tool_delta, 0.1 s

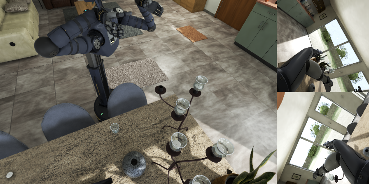R -55 289 632, 94 -18 -30, -28 12 -95, 96, tips 15 -12 123, 21 106 124, 4 106 125, -13 107 122, -28 104 102. L 102 378 1015, -8 -13 -99, -98 -16 10, 96, tips 15 12 123, 21 -106 124, 4 -106 125, -13 -107 122, -28 -104 102. Camera 1087, 1 78 63, 100 -1 0

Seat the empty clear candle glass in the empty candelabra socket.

R478531532502505520500 L500499501
